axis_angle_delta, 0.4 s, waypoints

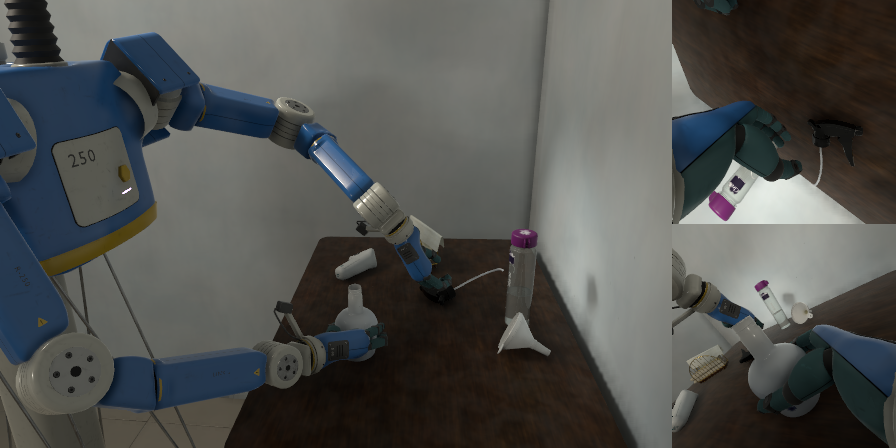R 501 183 49, -9 95 -29, 100 9 0, 75, tips 16 3 126, 22 95 127, 5 90 127. L 639 379 100, 48 74 -46, -37 65 66, 34, tips 15 -22 125, 21 -71 125, 4 -71 125. Camera 744 -700 612, -28 89 -35, 96 28 -4

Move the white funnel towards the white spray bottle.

right position: 0.0 0.0 -0.2; rotation: -0.99 -0.03 -0.15 0.2; gripper: 6.0; thumb: 0.1 4.3 -0.4; index: 0.0 -2.3 0.1; middle: 0.0 -1.9 -0.3
left position: 5.9 -9.2 0.6; rotation: -0.86 -0.52 -0.04 27.8; gripper: 3.3; thumb: -0.1 0.0 0.0; middle: 0.0 0.0 0.0
